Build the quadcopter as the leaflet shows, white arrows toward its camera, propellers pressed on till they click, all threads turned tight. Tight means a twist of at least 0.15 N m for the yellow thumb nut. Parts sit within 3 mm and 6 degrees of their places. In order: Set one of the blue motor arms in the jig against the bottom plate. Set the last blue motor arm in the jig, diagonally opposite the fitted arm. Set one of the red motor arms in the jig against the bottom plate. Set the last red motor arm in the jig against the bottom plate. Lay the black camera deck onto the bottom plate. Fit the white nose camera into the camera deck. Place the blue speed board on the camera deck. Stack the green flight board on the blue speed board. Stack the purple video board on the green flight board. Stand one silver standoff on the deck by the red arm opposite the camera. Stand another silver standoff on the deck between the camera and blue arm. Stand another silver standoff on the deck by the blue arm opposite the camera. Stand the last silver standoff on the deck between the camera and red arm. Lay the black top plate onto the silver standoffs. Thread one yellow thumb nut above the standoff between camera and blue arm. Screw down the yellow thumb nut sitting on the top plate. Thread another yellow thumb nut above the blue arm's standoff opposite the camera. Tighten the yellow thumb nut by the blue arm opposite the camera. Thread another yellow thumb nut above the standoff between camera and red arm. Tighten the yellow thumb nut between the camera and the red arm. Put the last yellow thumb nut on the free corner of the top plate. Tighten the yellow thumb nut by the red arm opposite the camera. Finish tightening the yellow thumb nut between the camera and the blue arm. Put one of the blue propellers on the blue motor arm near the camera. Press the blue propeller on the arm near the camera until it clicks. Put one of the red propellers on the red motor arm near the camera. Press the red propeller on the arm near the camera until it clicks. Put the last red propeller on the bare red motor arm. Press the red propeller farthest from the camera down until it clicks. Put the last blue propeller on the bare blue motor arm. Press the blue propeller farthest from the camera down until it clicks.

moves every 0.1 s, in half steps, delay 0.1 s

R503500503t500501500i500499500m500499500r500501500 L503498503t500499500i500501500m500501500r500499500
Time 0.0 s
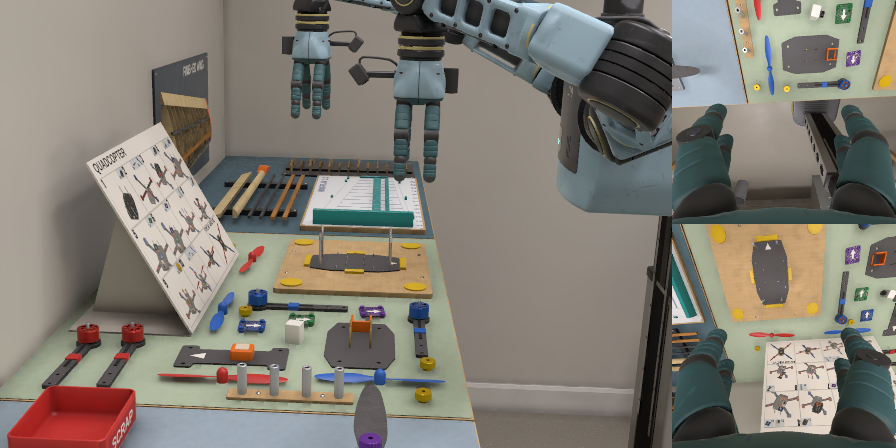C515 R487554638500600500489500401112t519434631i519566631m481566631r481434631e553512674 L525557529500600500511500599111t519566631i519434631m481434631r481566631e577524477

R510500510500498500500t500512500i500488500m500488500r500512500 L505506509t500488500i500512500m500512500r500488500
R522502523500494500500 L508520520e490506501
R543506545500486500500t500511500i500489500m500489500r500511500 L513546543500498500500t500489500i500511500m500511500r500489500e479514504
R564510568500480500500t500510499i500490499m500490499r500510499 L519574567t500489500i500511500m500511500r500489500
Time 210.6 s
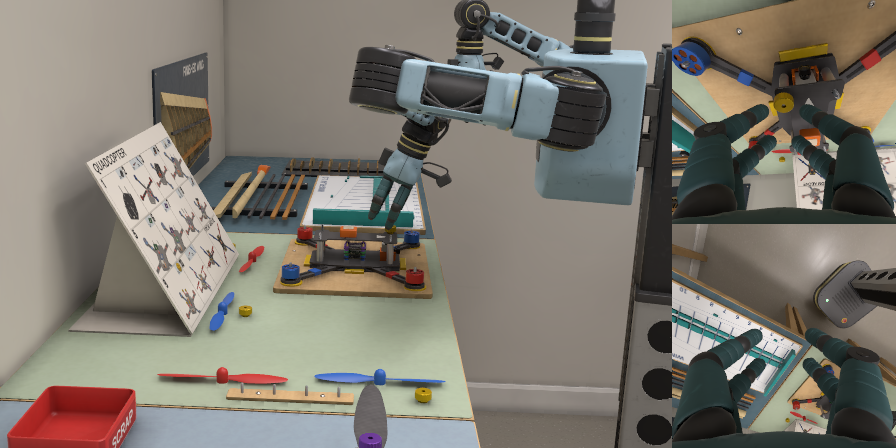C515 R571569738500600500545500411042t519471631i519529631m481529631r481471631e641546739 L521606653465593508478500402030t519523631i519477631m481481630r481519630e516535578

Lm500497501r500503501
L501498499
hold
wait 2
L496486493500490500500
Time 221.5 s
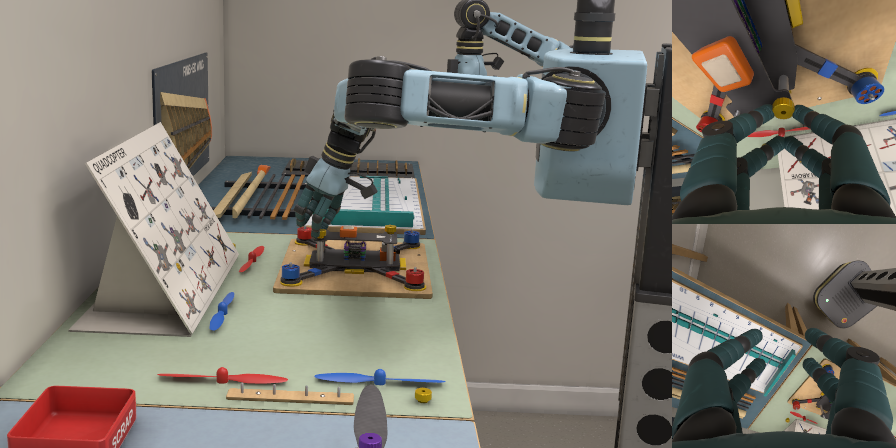C515 R571569738500600500545500411042t519471631i519529631m481529631r481471631e641546739 L487610641467593513463500407014t519515630i519484631m481495627r481506627e514539559

L505498506500566500500
L508500506500592500500e502504468
L513500507500618500500e502510468
L514500506500636500500e502520470
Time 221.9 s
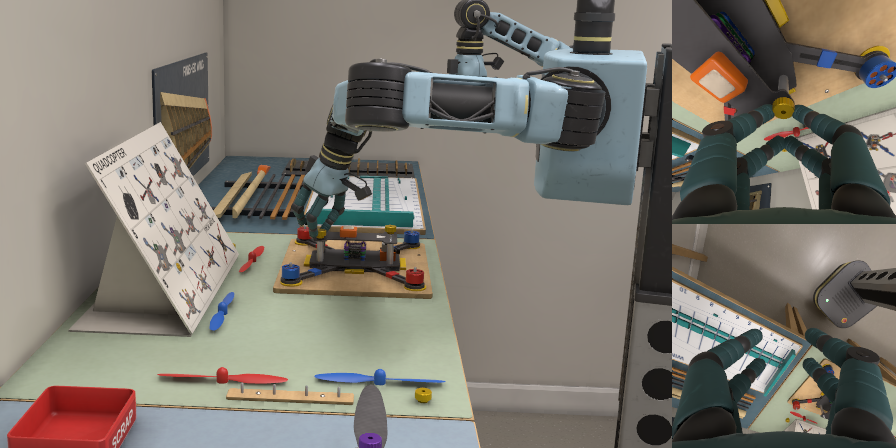C515 R571569738500600500545500411042t519471631i519529631m481529631r481471631e641546739 L488610643474594525431500428014t519515630i519484631m481495627r481506627e514540555

Re499496501 L515498505503646500500e501528483
L517498503503650500500
L518498499503652500500
L517500495503654500500
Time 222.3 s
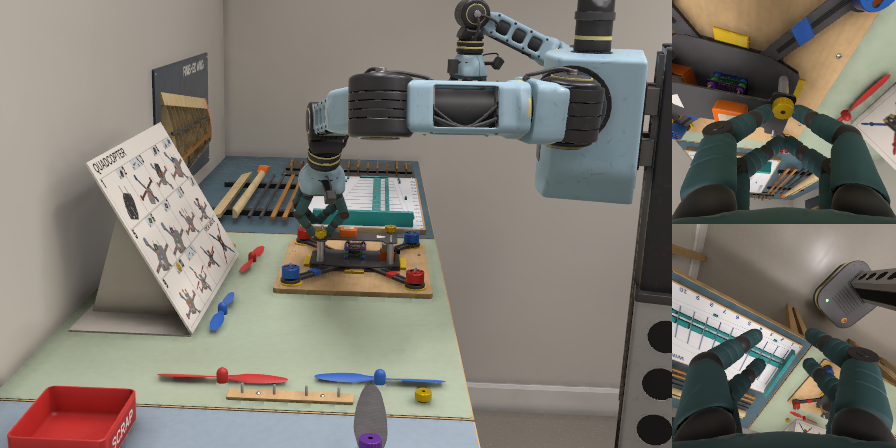C515 R571569738500600500545500411042t519471631i519529631m481529631r481471631e641545739 L491610644501594535400500502014t519514630i519483631m481495627r481506627e514545553

L516500491503654500500
L514498489501654499500
L512498486501654499500t500490496i500522490
L509500483501654499500
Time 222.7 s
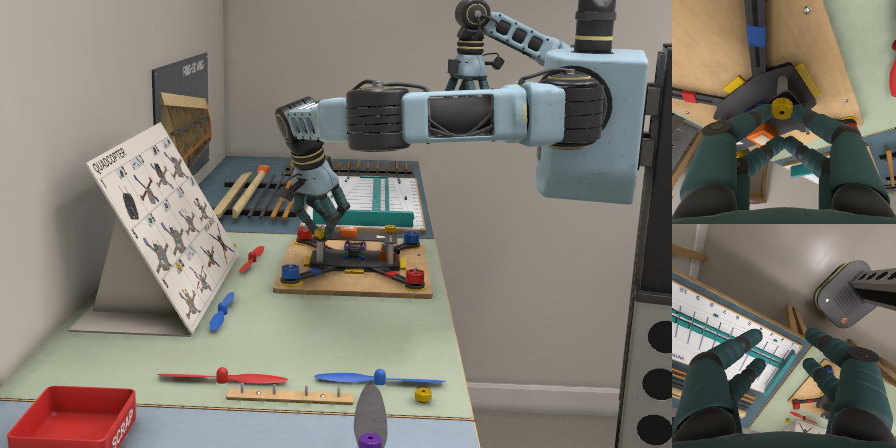C515 R571568738500600500545500411042t519471631i519529631m481529631r481471631e641545739 L495610643528593522437500578015t519513630i519482631m481495627r481506627e514549564

L505500482500654500500
L501498480501654501500
L496498481501652501500
L493498481500652500500
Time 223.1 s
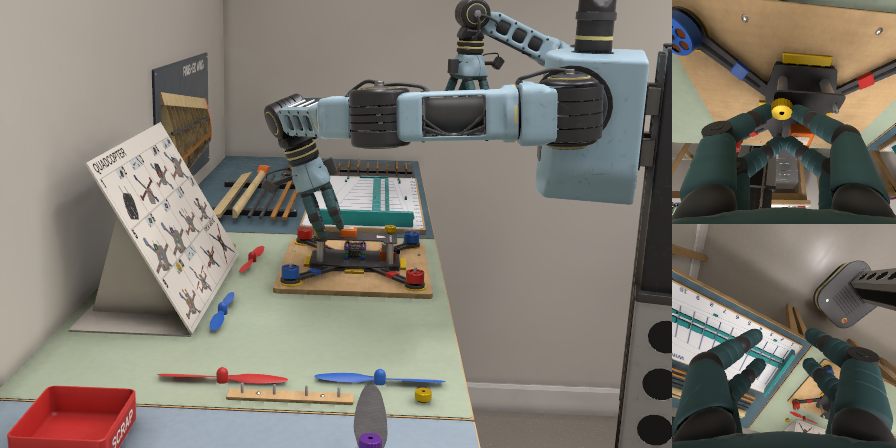C515 R571568738500600500545500411042t519471631i519529631m481529631r481471631e641545739 L496610639535593493520500598015t518514630i519482631m481495627r481506627e516549579

L489498483499652501500
L486498485499654501500
L483498491499654501500
L482498495499654501500
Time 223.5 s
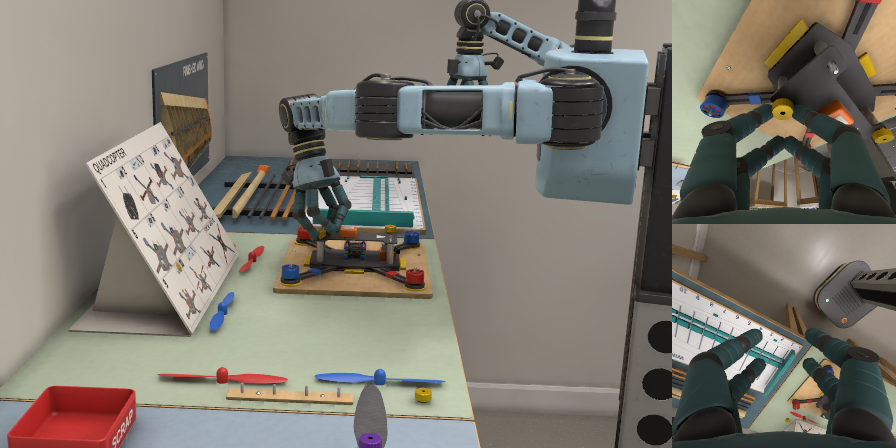C515 R571568738500600500545500411042t519471631i519529631m481529631r481471631e641545739 L494610636518593469588500548015t518515630i519483631m481495627r481506627e517547585

L482498498500654500500
L482498501500654500500
L483498505500652500500
L486498511501652501500
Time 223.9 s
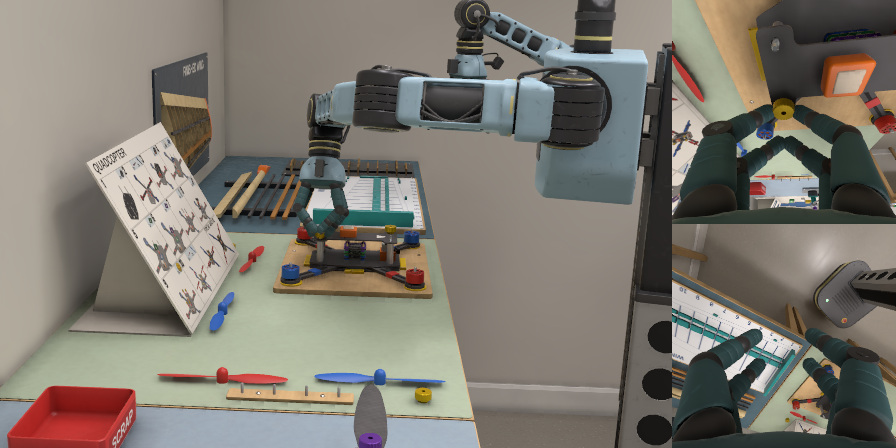C515 R571569738500600500545500411042t519471631i519529631m481529631r481471631e641545739 L490610635487593467593500463015t518515631i519484631m481495627r481506627e516542580

L490498512501652501500e489468442
L491498514501646501500e491474437
L495498510499604501500
L500498506499558501500
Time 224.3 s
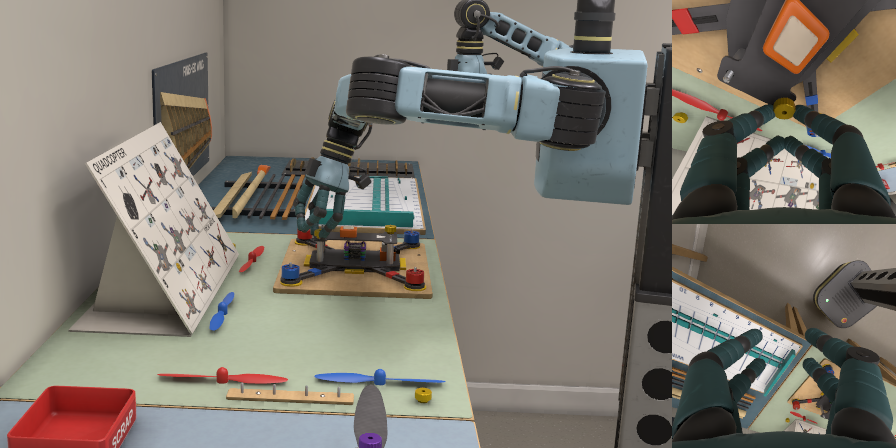C515 R571569738500600500545500411042t519471631i519529631m481529631r481471631e641545739 L487610638467593488534500406014t518516631i519485630m481495627r481506627e514538570

hold
hold
hold
hold
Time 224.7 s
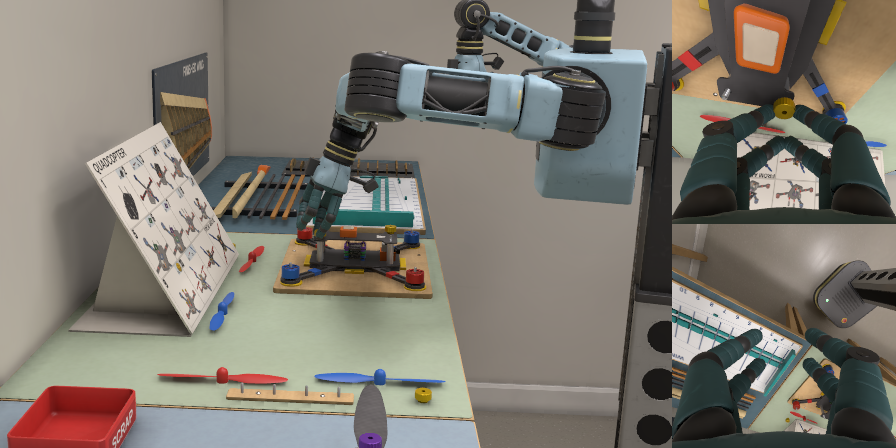C515 R571569738500600500545500411042t519471631i519529631m481529631r481471631e641545739 L487610639464593493518499402014t519516631i519485630m481495627r481506627e514538569

L503498497501494499500t500493498i500510496m500505498r500495498
L504498499501488499500t500501500i500501500m500499500r500499500
L506498497500474500500t500502500i500498500m500498500r500502500
L507498496500458500500t500504500i500496500m500496500r500504500
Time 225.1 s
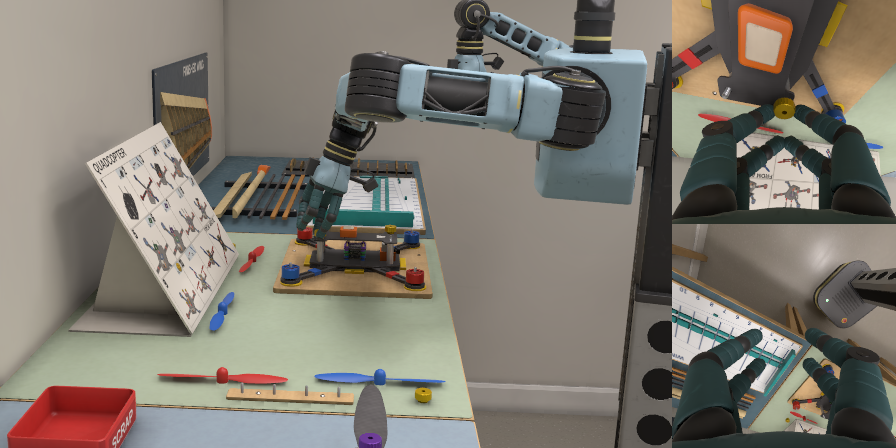C515 R571569738500600500545500411042t519471631i519529631m481529631r481471631e641545739 L487610639466593491525500403018t518518631i519483631m481493628r481507628e514538570

L507498493500430500500t500505500i500494500m500491501r500509501
L507498490500406500500t500505500i500494500m500489502r500511502
L509498489500382500500t500502500i500497501m500489503r500510503
L512500489500366500500i500499500m500492502r500507502
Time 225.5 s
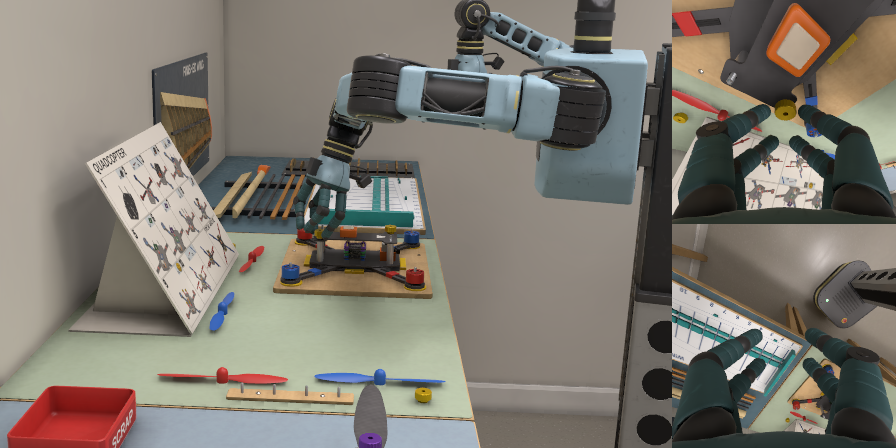C515 R571569738500600500545500411042t519471631i519529631m481529631r481471631e641545739 L488610637474594476567500425029t518523631i519478631m481484630r481517629e515540577

L514500489499356501500r500505502
L517498492499352501500m500497501
L519498496499350501500
L518498499499350501500
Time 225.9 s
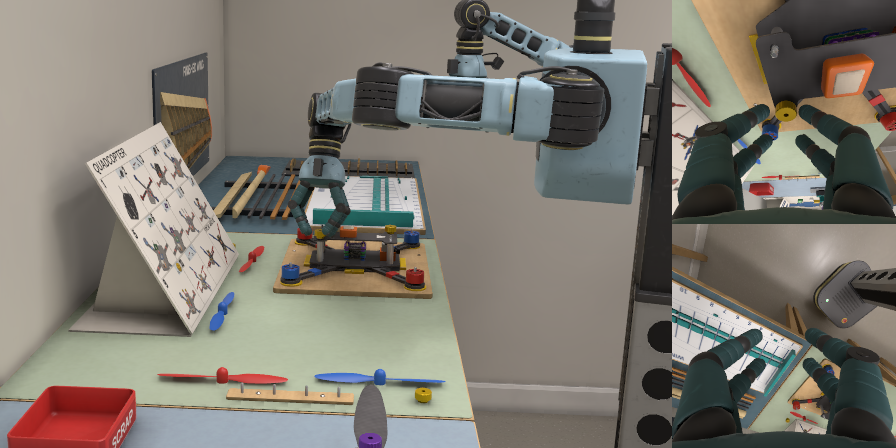C515 R571569738500600500545500411042t519471631i519529631m481529631r481471631e641545739 L491610636501593464600499500028t518522631i519478631m481479631r481521631e517544585

L517500501499350501500m500499500
L515500505499350501500
L513500507499350501500
L510500510500352500500
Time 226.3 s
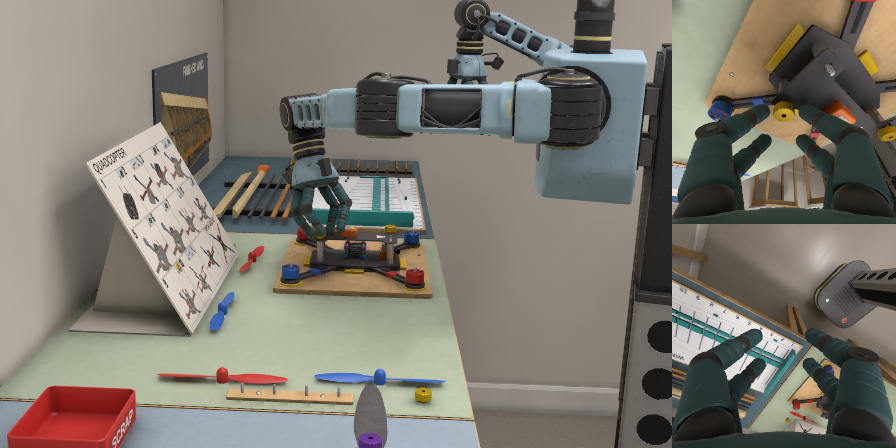C515 R571569738500600500545500411042t519471631i519529631m481529631r481471631e641545739 L494610637527593477565500576028t518522631i519478631m481478631r481522631e517548584

L507498510500352500500
L504498510500350500500
L500498511500350500500
L498498513500350500500e490498408
